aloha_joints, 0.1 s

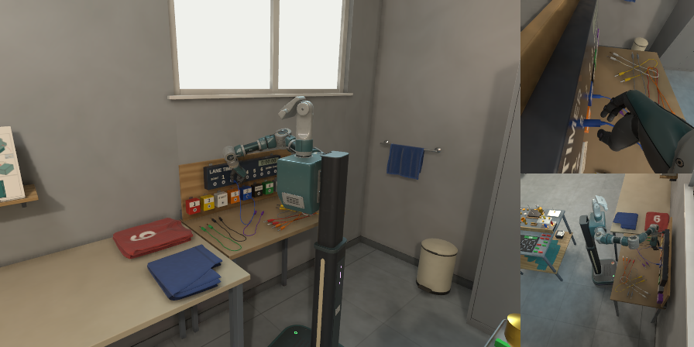R joints 106 29 -116 82 -96 95 3, 634 -198 1010, 47 -3 -88, -52 -82 -25, 22, tips 15 28 124, 24 66 126, 6 66 125, -10 41 62, -21 39 57. Torso joints 706. Base. Camera -600 1146 1556, 59 -76 -26, -79 -61 0
[1.855, 0.498, -2.030, 1.424, -1.675, 1.666, 0.050, 0.23, 0.015, 0.028, 0.124, 0.024, 0.066, 0.126, 0.006, 0.066, 0.125, -0.010, 0.041, 0.062, -0.021, 0.039, 0.057, 0.706, 0.000, 0.000, 0.000]

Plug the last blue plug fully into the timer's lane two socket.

[1.867, 0.508, -2.026, 1.446, -1.671, 1.675, 0.055, 0.32, 0.015, 0.025, 0.124, 0.024, 0.069, 0.125, 0.006, 0.070, 0.125, -0.010, 0.041, 0.064, -0.021, 0.039, 0.059, 0.706, 0.000, 0.000, -0.001]
